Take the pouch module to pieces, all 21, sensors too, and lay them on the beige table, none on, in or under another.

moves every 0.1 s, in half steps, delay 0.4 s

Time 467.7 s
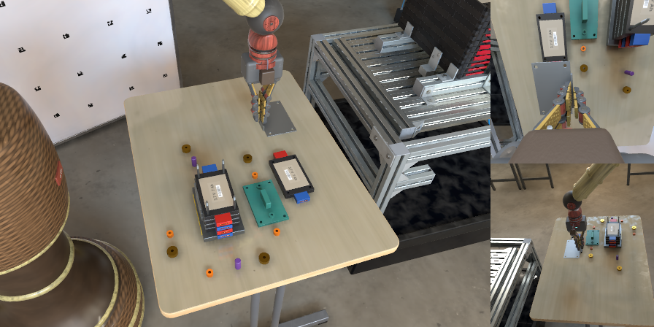C548 R515681456499600499404498471003e437545432

R505564506
R500546498
R500528496
R498512496500500500500
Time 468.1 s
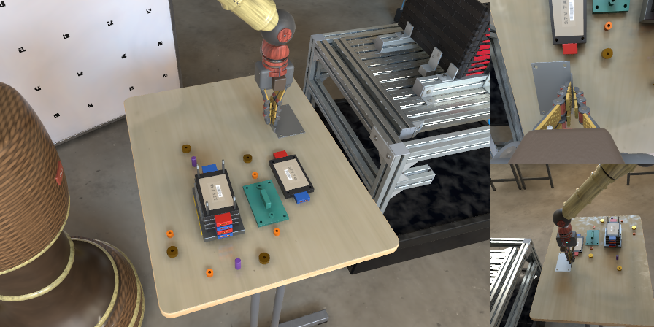C548 R521697467500600500404499470003e443562438

R498502496
hold
hold
R500498498500500500510
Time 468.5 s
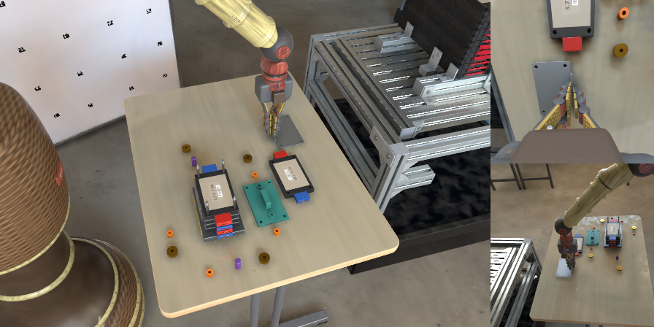C548 R521705467500600500404500470003e444568438

hold
R498498498
hold
hold
hold
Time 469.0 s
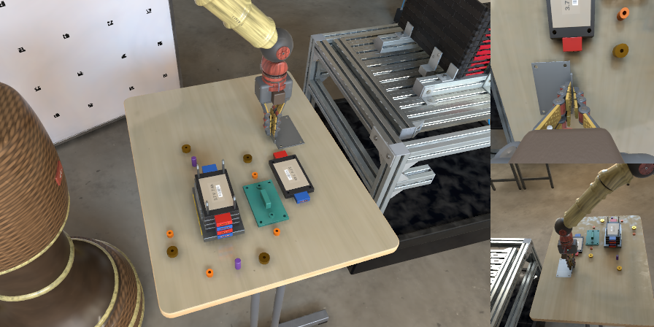C548 R522705467500600500404500470003e445568439

hold
hold
hold
hold
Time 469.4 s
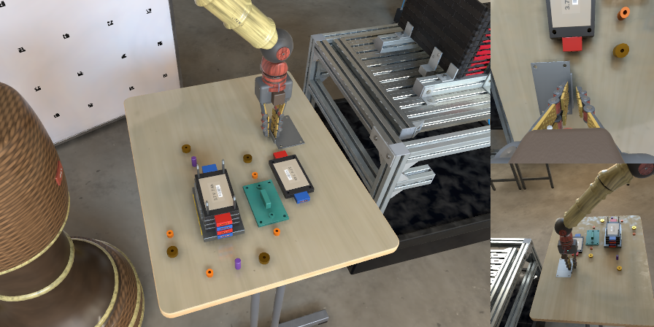C548 R521706467500600500404500470016e445568439

R498472498502500500540
R498446496502500500540
R495418488500500500540
R484408478500502500540
R469408459500502500540
R455420440500502502540
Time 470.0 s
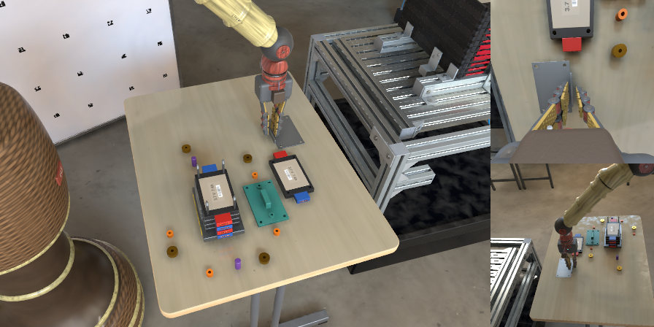C548 R522700467501600500405501470016e444564438

R450432429500502502540
R447438423498502502540
R445444419498502502540
R443452418498502502540
